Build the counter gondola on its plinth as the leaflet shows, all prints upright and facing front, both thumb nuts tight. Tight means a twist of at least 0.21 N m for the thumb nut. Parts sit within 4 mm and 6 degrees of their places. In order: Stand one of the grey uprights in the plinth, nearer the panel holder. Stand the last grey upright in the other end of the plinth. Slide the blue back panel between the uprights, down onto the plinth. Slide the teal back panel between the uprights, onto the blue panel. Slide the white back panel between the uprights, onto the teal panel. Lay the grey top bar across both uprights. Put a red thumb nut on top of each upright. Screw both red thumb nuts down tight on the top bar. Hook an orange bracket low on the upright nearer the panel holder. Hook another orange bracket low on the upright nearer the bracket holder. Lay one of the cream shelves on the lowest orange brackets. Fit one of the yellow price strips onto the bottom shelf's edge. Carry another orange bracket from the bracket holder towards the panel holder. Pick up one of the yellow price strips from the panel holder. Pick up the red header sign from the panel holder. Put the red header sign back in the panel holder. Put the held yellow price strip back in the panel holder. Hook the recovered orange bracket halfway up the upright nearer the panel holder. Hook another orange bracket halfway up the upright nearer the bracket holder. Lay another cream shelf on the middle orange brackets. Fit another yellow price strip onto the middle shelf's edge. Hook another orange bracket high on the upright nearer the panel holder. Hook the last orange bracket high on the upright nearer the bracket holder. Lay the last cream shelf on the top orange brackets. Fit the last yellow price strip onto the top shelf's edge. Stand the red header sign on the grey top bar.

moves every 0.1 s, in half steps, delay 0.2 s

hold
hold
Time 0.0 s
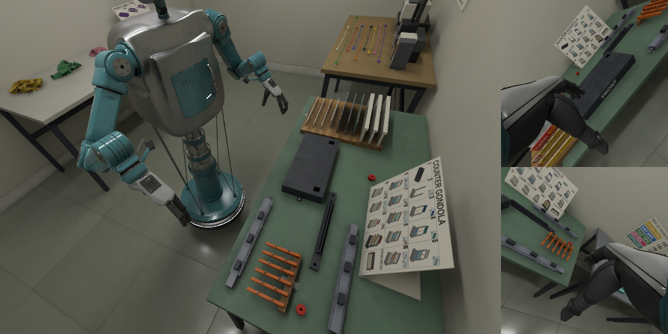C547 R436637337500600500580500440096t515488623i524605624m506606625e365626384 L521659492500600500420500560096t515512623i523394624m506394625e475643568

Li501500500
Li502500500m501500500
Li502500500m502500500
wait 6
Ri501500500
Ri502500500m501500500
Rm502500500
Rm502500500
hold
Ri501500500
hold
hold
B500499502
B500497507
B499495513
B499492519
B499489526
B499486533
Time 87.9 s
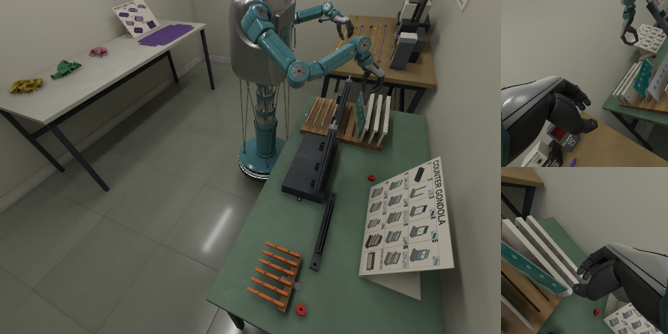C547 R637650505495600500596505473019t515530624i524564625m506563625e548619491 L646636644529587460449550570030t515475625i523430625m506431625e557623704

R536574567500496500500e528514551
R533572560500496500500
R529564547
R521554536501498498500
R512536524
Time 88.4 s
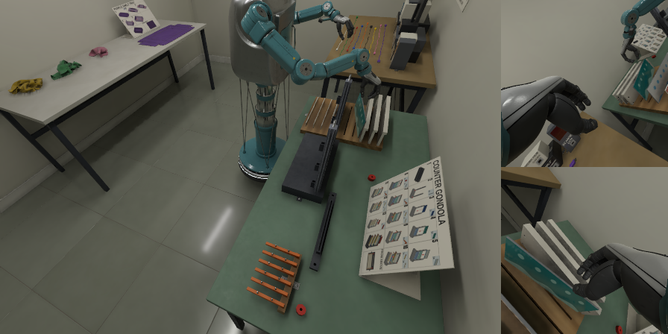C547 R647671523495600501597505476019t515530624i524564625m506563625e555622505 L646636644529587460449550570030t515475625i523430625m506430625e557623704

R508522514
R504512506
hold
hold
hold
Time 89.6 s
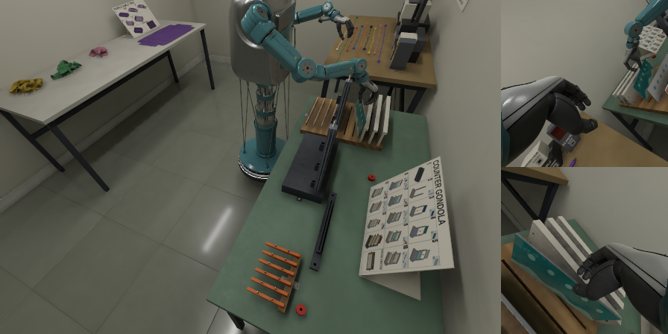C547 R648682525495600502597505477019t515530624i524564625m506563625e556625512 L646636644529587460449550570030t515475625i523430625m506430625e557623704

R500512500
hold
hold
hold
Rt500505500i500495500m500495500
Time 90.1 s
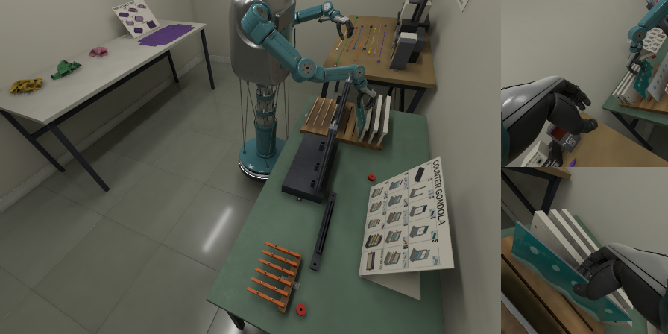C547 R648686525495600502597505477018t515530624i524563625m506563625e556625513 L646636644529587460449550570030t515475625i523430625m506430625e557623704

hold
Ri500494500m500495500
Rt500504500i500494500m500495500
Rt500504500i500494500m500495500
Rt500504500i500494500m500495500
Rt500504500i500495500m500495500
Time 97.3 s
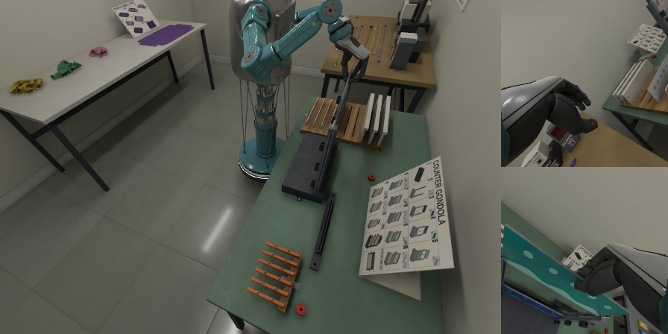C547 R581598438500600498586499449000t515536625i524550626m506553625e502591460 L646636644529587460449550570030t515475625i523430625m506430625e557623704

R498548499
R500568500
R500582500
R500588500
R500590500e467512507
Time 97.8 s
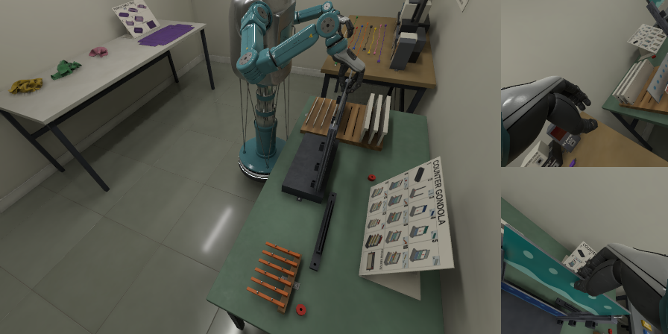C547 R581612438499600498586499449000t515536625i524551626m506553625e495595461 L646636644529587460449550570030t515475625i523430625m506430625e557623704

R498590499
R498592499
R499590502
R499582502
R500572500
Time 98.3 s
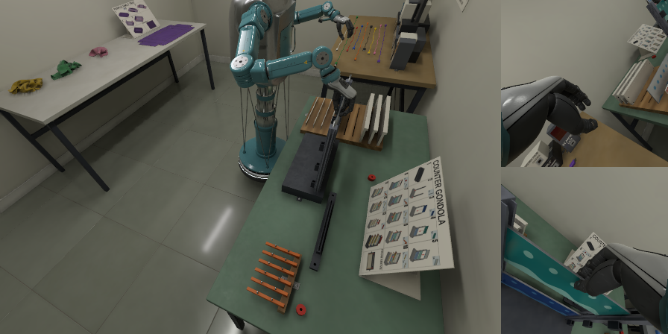C547 R581639438499600498586499449000t515536625i524551626m506553625e489600463 L646636644529587460449550570030t515475625i523430625m506430625e557623704

R500558500
R500544500
R500528500
R500516500
R498508499
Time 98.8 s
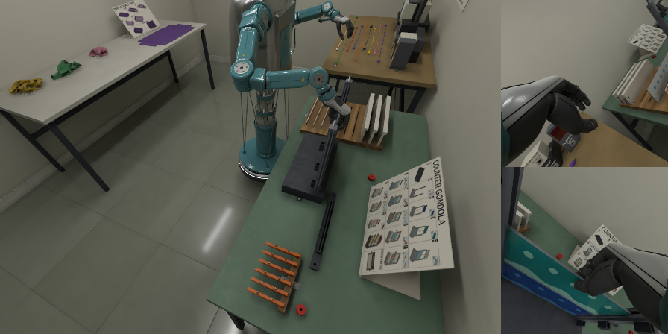C547 R581652438500600498586499449000t515536625i524551626m506553625e489605465 L646636644529587460449550570030t515475625i523430625m506430625e557623704

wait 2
R500504500
Rt502509497i500501500m500497499
Rt501503499i499500500m500499500
Rt500499500i500501500m500501500
Rt500499500i500502501m500501500
Rt500499500i501504501m500502500
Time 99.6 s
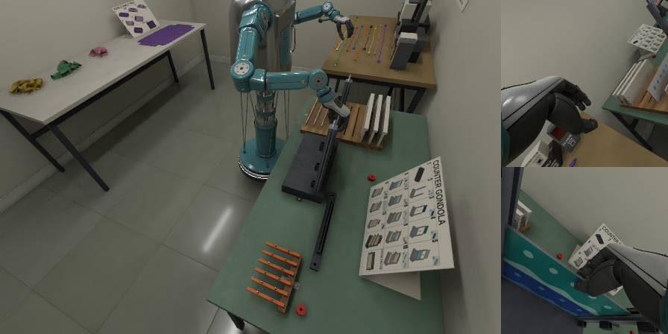C547 R581652438500600498586499449002t515535625i524551626m507553625e488605465 L646636644529587460449550570030t515475625i523430625m506431625e557623704

Rt500498500m500503500
Rt501495500i499503499m500506500
Rt500493500i501514499m500508500
Rt500496500i499509499
Rt500500499i501509500m500504500
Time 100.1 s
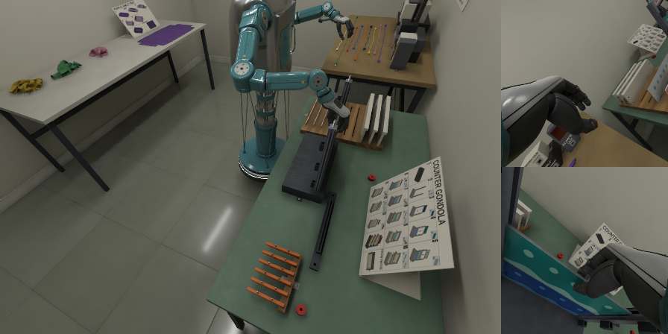C547 R581652438499600498586499449016t515528625i524558625m507561625e488605465 L646636644529587460449550570030t515475625i523430625m506431625e557623704

Ri500503500
Rt500502500
R500498500
R500486500
R500472500
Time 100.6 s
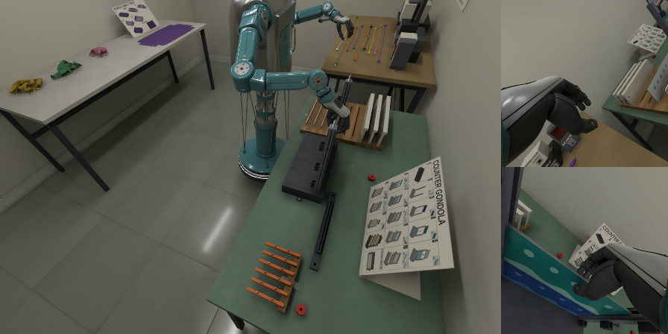C547 R581652438500600498586499449018t515530625i524563625m507563625e488605465 L646636644529587460449550570030t515475625i523430625m506431625e557623704

R502456501
R508448501
R528452506499500502500
R549462512500502504500
R572466523502502507500
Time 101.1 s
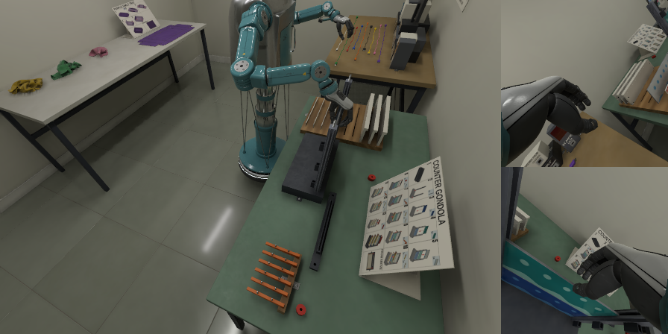C547 R584641439499600498586500448018t515530625i524563625m507563625e491603464 L646636644529587460449550570030t515475625i523430625m506431625e557623704

R590468539502502507500
R594474557502500505500
R587484570
R577496579502498501500
R570506587502496501500
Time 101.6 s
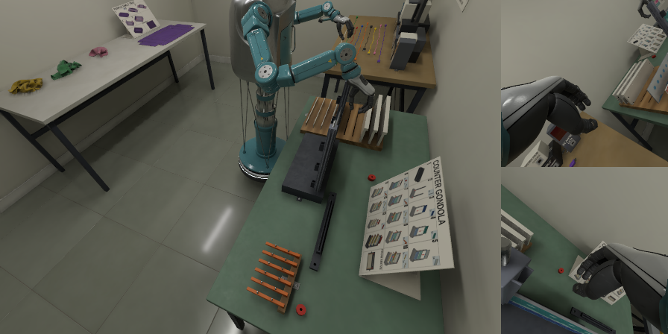C547 R607634453494600500585505448018t515530625i524563625m507563625e518609468 L646636644529587460449550570030t515475625i523430625m506431625e557623704

R562514594500494500500
R555520598501494498500
R548524598501494498500
R544530598501494496500
R539536600501494496500
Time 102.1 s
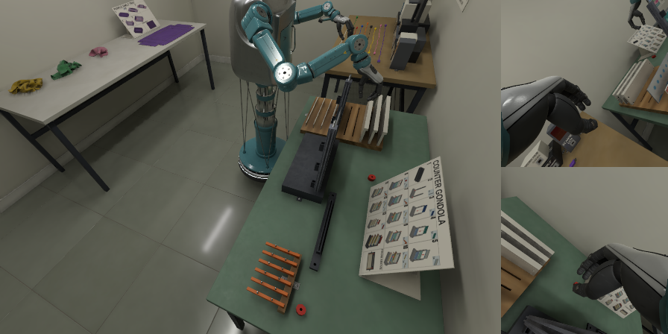C547 R620638476494600500587505452018t515530625i524563625m507563625e534614477 L646636644529587460449550570030t515475625i523430625m506430625e557623704

R532542600501494496500e530524539
R528546601501494496500
R524550599501494496500
R519556597501494498500
R513558595501496498500
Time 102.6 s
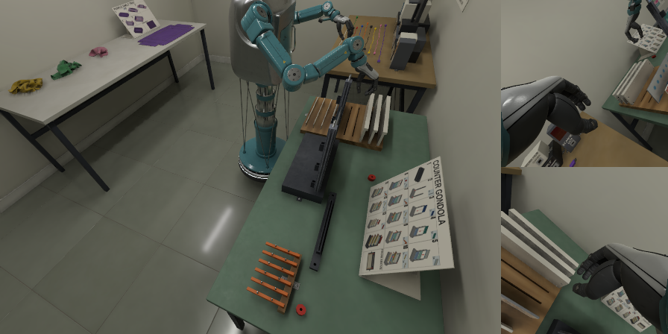C547 R629649503497600501590503456018t515530625i524563625m507563625e542622488 L646636644529587460449550570030t515475625i523430625m506430625e557623704

R507566593501498496500
R503570587500498496500
R496574578
R493574568e496528539
R490566554
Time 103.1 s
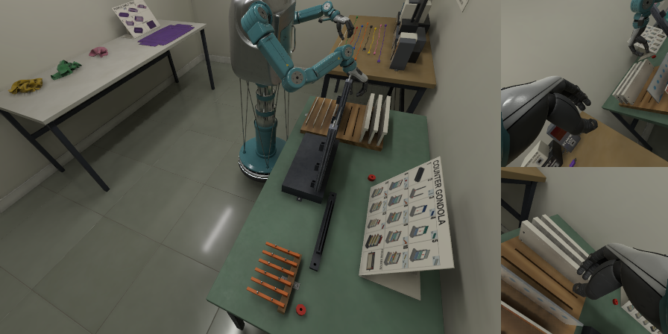C547 R630667527499600501591501459018t515530625i524564625m507563625e544631502 L646636644529587460449550570030t515475625i523430625m506431625e557623704

R488554538498502499500
R491536524
R494524515
hold
hold
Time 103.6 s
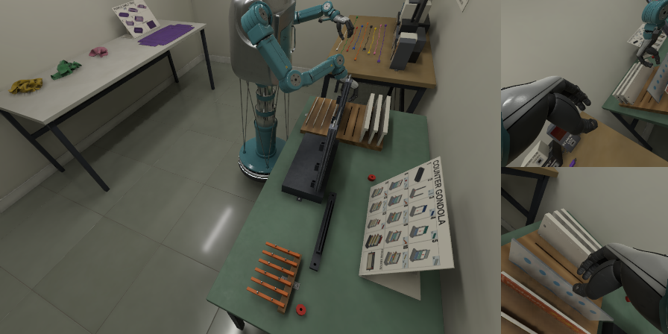C547 R627680536500600500591500458018t515530625i524563625m507563625e542636509 L646636644529587460449550570030t515475625i523430625m506430625e557623704

hold
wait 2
R500514500
R501528498
R498542499
R500548500
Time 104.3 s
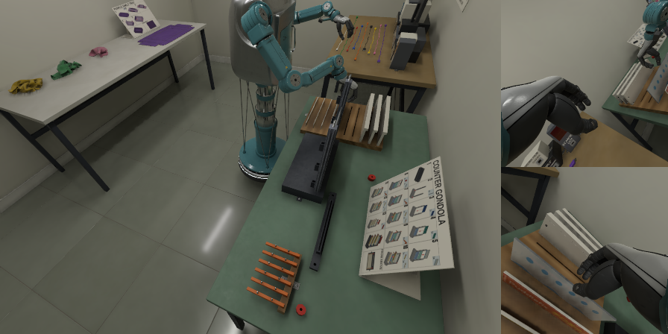C547 R627682537500600500591500458018t515530625i524563625m507563625e542636509 L646636644529587460449550570030t515475625i523430625m506430625e557623704

R500540500
R500524500
R500510500
R500504500
hold
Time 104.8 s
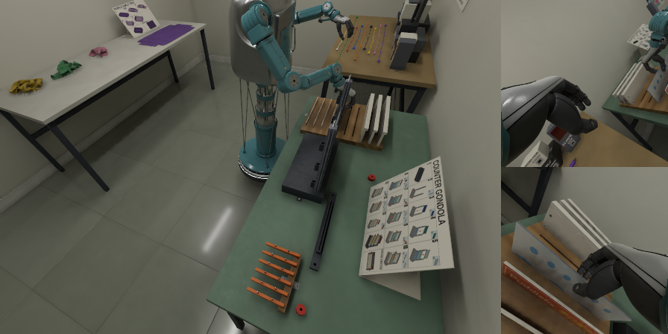C547 R627691536500600500591500458018t515530625i524563625m507563625e540638511 L646636644529587460449550570030t515475625i523430625m506431625e557623704

hold
Rt500504500i500498500m500497500
Rt500506500i500496500m500495500
Rt500506500i500496500m500495500
Rt500506500i500495500m500495500
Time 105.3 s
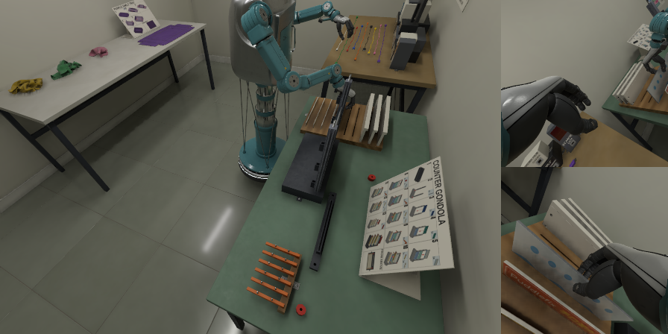C547 R627692536500600500591500458013t515533625i524562625m507561625e540638511 L646636644529587460449550570030t515475625i523430625m506431625e557623704

Rt500505500i500495500m500495500
Rt500505500i500495500m500495500
Rt500502500i500495500m500499500
Rt500503499i500498500m500498499
Rt500508497i499499499m499497498
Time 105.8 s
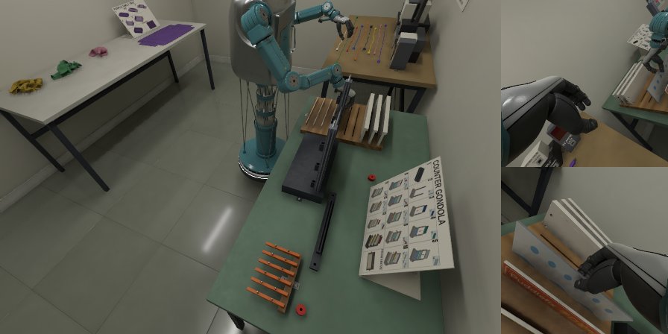C547 R627691536500600500591500458002t515538625i524555626m507555626e540638511 L646636644529587460449550570030t515475625i523430625m506431625e557623704

Rt501512496i499497498m499495498
hold
Rt501510497
R500498500t501509497
R500486500
R500472500
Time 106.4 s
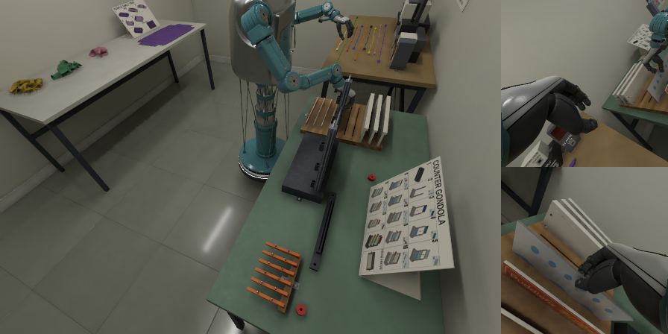C547 R627691536500600500591500458001t515540625i524556625m506556626e540638511 L646636644529587460449550570030t515475625i523430625m506431625e557623704

R502448501e508488484
R500426500e512484479
R500408494e515480478
R501402487498500499500e517476479
R503402469497500497500e514472469
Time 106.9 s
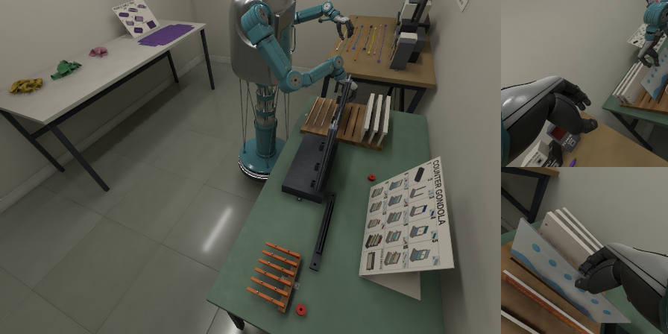C547 R627676536500600500591500458001t515540625i524556625m506555626e542635507 L646636644529587460449550570030t515475625i523430625m506430625e557623704

R502408449495500496500
R496412437495500496500
R490416432497498497500
R482418429497498497500
R479418426
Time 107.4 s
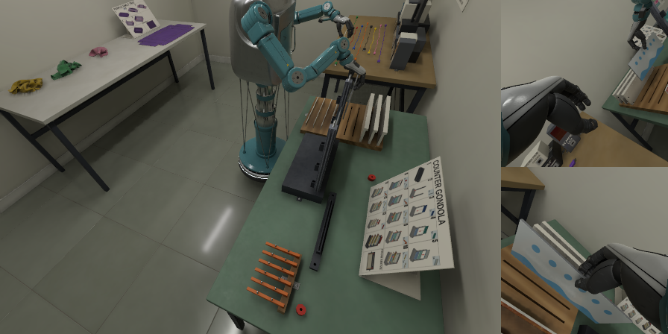C547 R627652523504600497591495459001t515540625i524556625m506555626e544628497 L646636644529587460449550570030t515475625i523430625m506430625e557623704

R477420425498500499500
R473422425e481460448
R470422427498500499500
R468424426
R466426425
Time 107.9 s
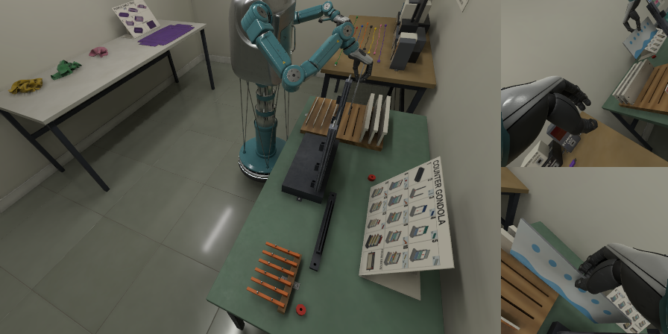C547 R621630503506600495591492459001t515540625i524556625m506555626e539618483 L646636644529587460449550570030t515475625i523430625m506430625e557623704

R465426424
R463428424499498502500
R463428424
R460428425
R458428424
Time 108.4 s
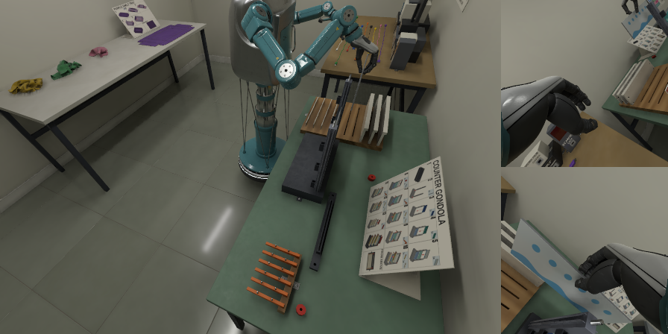C547 R610609480506600494591493460001t515540625i524556625m506555626e532608473 L646636644529587460449550570030t515475625i523430625m506431625e557623704

R456430423499500502500
R455434423
R454436425499500502500e462446471
R452436424499502504500e459438472
R448438424499502504500e463448479
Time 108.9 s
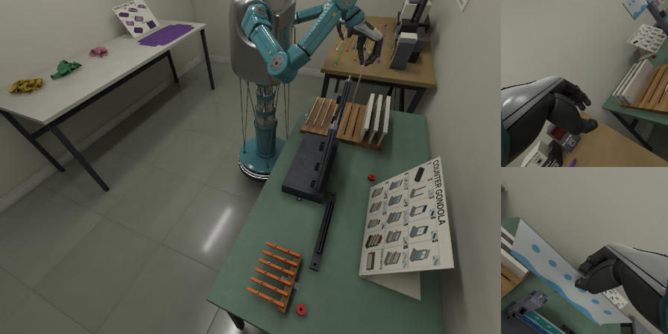C547 R599591459504600494592494460001t515540625i524556625m506555626e524596465 L646636644529587460449550570030t515475625i523430625m506430625e557623704

R446444428500500504500e469458486
R449456438500500504500e466458487
R452468447499502504500e461466489
R455488461498504506500
R461508474500504506500
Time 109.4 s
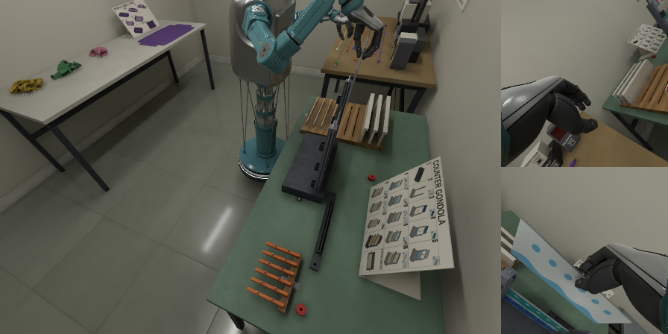C547 R587580443501600494591497460001t515540625i524556625m506555626e515584460 L646636644529587460449550570030t515475625i523430625m506430625e557623704

R475528488
R487538495499500502500t500508497i499495498m500494497
R496534499499500502500
R500524500
hold
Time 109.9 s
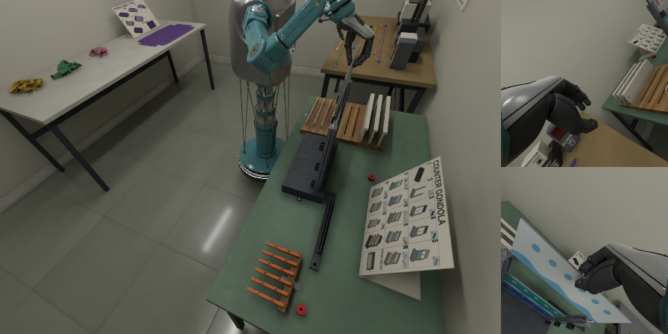C547 R580587440497600494591500458001t515539625i524555625m507555626e507586460 L646636644529587460449550570030t515475625i523430625m506430625e557623704

hold
R500500500
hold
hold
hold
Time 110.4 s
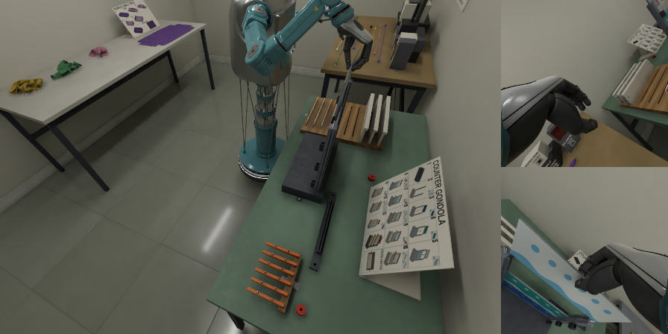C547 R580588440497600494591500458001t515539625i524555625m507555625e506586460 L646636644529587460449550570030t515475625i523430625m506431625e557623704

R499502502496498500500
R501506503494498500500
R501516503
R499528502498500499500
R499530502
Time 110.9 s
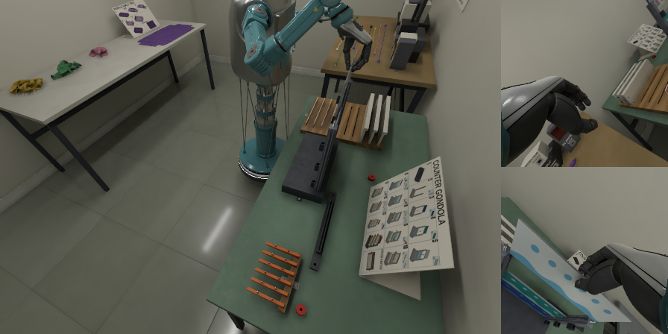C547 R581590440497600491591499459001t515539625i524555625m507555625e505587460 L646636644529587460449550570030t515475625i523430625m506431625e557623704

R501526503503500499500
R501522498506498496500
R498520493508498497500
R495516492508500497500
R495512492
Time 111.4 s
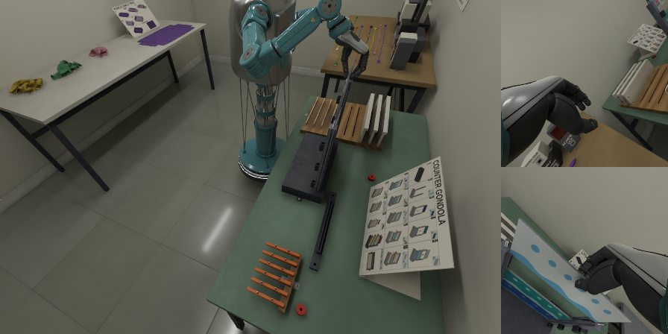C547 R581597440499600494592498460001t515539625i524555625m507555625e500589460 L646636644529587460449550570030t515475625i523430625m506430625e557623704

R498506495503500499500
hold
R500500500
hold
hold
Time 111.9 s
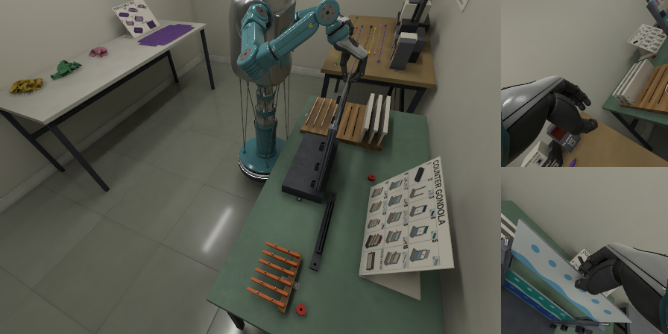C547 R580598438500600496591498460001t515539625i524555625m507555625e498590460 L646636644529587460449550570030t515475625i523430625m506431625e557623704

R500510500
R500526500
R497550501
R497568501
R497576501
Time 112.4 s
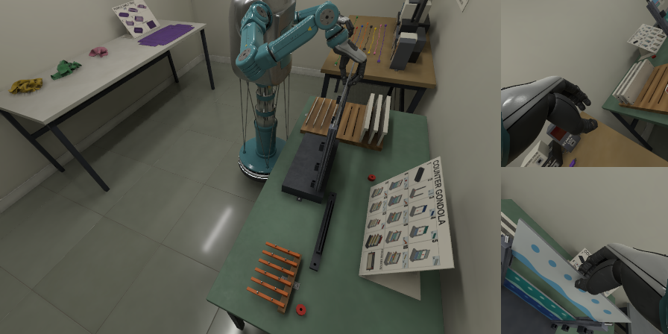C547 R580606439500600496591498460001t515539625i524555625m507555625e495591460 L646636644529587460449550570030t515475625i523430625m506431625e557623704

R500574500
R500562500
R500546500
R499528502
R499518502
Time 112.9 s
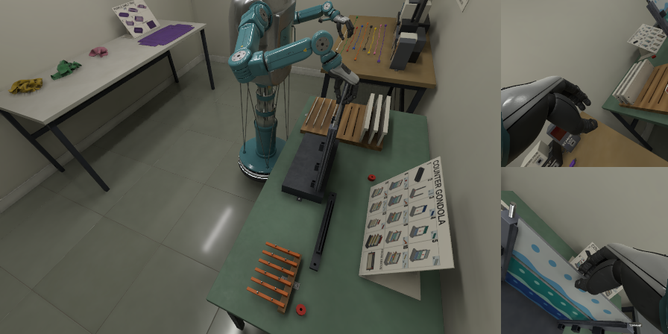C547 R580622439500600496591498460001t515539625i524555625m507555625e489593462 L646636644529587460449550570030t515475625i523430625m506430625e557623704

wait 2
Rt501507498i499497499m500496498
Rt500502500i500499500m500499500
R500502500t500499500i500501500m500501500
Rt500499500i500501500
Rt500498500i500502500m500502500
Rt500498500i500503500m500503500
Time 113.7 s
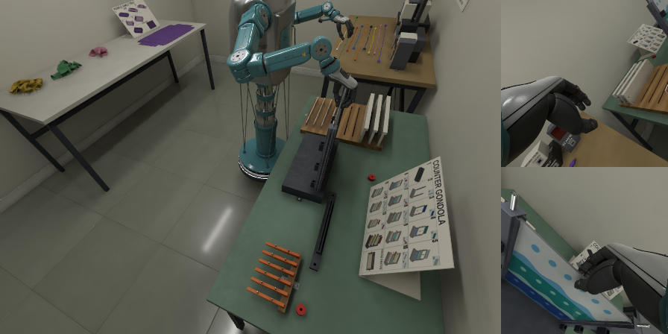C547 R580624439500600496591498460003t515537625i524556625m507556626e488593462 L646636644529587460449550570030t515475625i523430625m506431625e557623704

Rt500494500i500506500m500506500
Rt500494499i500506500m500506499
Rm500505500
hold
hold
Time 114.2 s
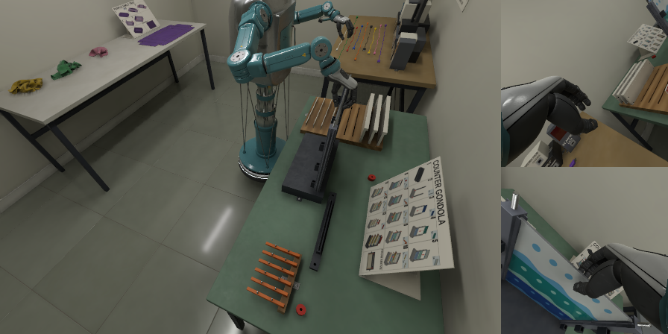C547 R580624439500600496591498460016t515531624i524563625m507563625e488593462 L646636644529587460449550570030t515475625i523430625m506431625e557623704

R500490500
R500476500
R500456500
R500438500
R500426500
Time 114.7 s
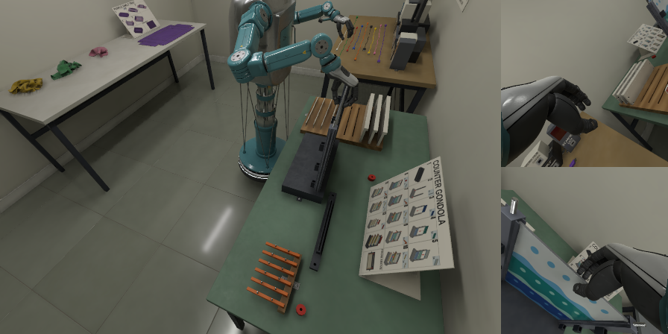C547 R580619439500600496591498460018t515531624i524563625m507564625e489593462 L646636644529587460449550570030t515475625i523430625m506430625e557623704

R500426500
R500436500
R500448500
R500464500
R500480500
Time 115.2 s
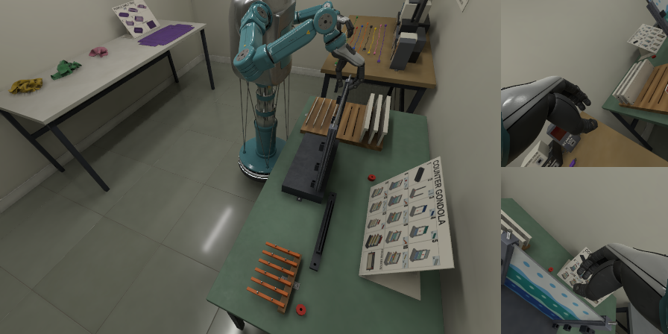C547 R580600439500600496591498460018t515531624i524563625m507564625e496590460 L646636644529587460449550570030t515475625i523430625m506430625e557623704

R500492500
hold
hold
hold
B498495501
B495486504
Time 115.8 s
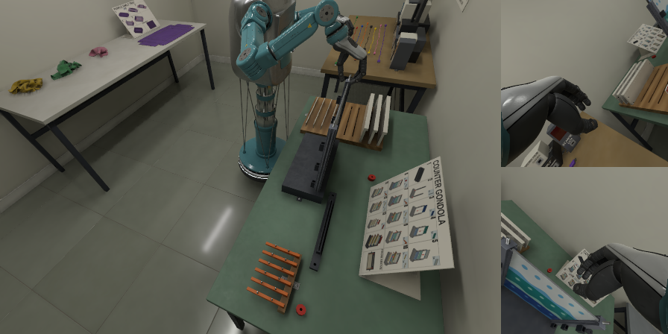C547 R580599439500600496591498460018t515531624i524563625m507564625e498590460 L646636644529587460449550570030t515475625i523430625m506430625e557623704

R497500497 B491476507
B488467509
B485459511
B483452513
B481447514
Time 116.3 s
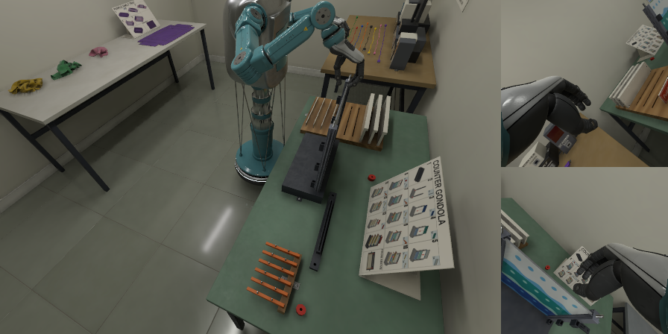C547 R573599430500600496593498462018t515531624i524563625m507564625e491590448 L634636637530587460447550569030t515475625i523430625m506431625e543623694

B479443515
B478440516
B478438517
B479438517
B479440516
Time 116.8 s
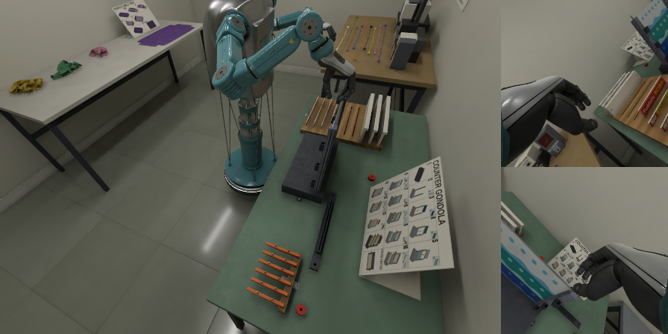C547 R559598408501600496595498468018t515531624i524563625m507564625e476590422 L608636619533587462443550565030t515475625i523430625m506431625e513623670

B480444515
B482449514
B484455512
B486462510
B489471508
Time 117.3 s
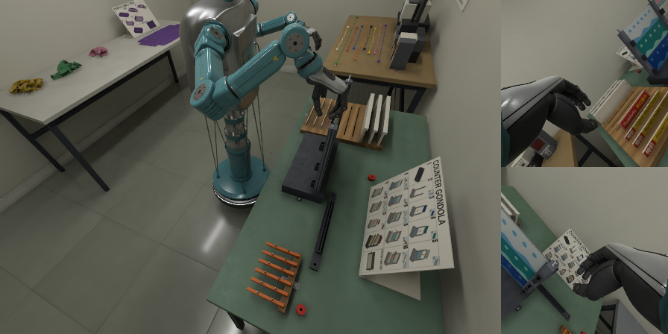C547 R548599387501600496596498473018t515531624i524563625m507564625e464590396 L584636600535587464440550562030t515475625i523430625m506430625e487623646

B493480506
B496489503
hold
hold
hold
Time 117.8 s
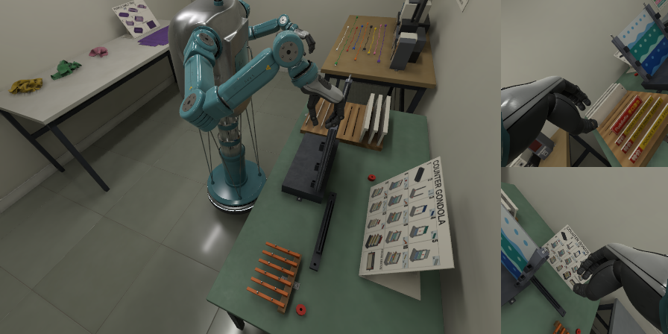C547 R545599380501600496597498475018t515531624i524563625m507564625e460590388 L577636594536587465438550561030t515475625i523430625m506430625e479623638

hold
hold
hold
hold
hold
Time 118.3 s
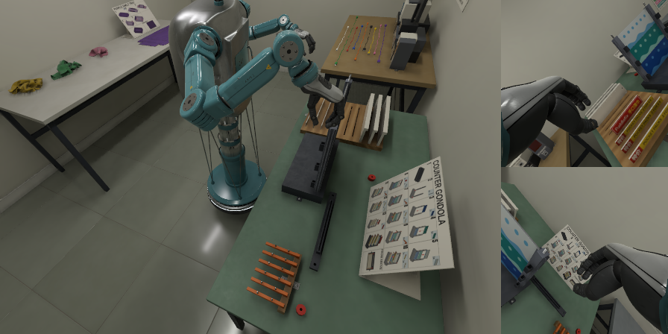C547 R545599380501600496597498475018t515531624i524563625m507564625e461590388 L577636594536587465438550561030t515475625i523430625m506431625e479623638

R500506500 L500506500e501510496
R500518500e503518499 L500518500e501526492
R503530499e504532500 L500530500e502540488
R503542499e503540499 L500540500e502548488
R500552500e499544497 L503548499e502554488
R500552500e497546497 L501552498e502556488
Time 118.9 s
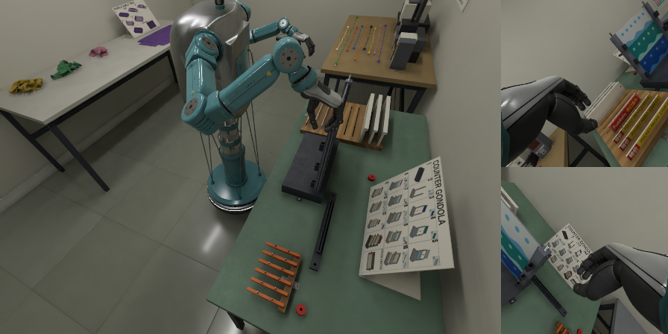C547 R545606380501600496597498475018t515531624i524563625m507564625e461596388 L577644594535587465438550561030t515475625i523430625m506431625e479631636

R500548500e500546496 L500550500e502552490
R500548500e501544496 L500548500e502550490
R500544500e501540496 L500542500e503546493
R500542500e501538496 L500540500e502544494
R500540500e501538496 L500542500499500502500e503546493
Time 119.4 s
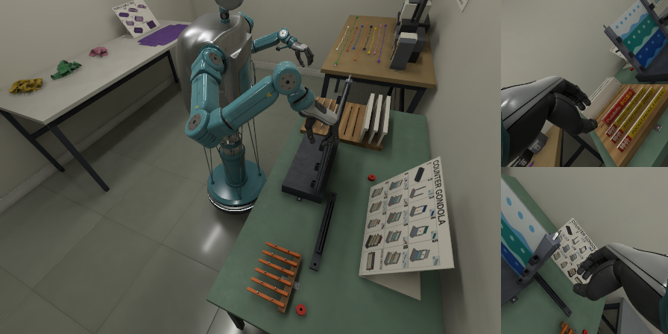C547 R545619380501600496597498475018t515531624i524563625m507564625e460608387 L577656594536587465438550561030t515475625i523430625m506431625e479645633

R500542500501500503500e500538496 L500544500e503546493
R500542500e500536496 L500542500e501546492
R500542500500500500500e498536495 L500540500e501544492
R500540500e495534496 L500538500e502542494
R500542500e495534496 L500542500e501544492
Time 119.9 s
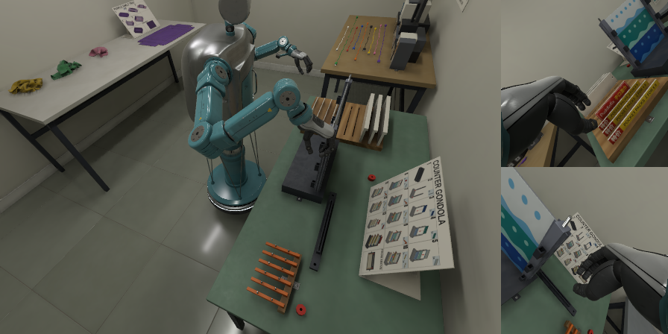C547 R545629380500600496597499475018t515531624i524563625m507564625e460618386 L577667594535587465438550561030t515475625i523430625m506430625e480657631

R500540500e495532496 L500542500e501544492
R500540500e493530495 L500540500e502546490
R498534499e493526495 L500536500e501544492
R497526501e495524496 L500528500501500498500e502542494
R497514501e497514497 L500514500e502528494
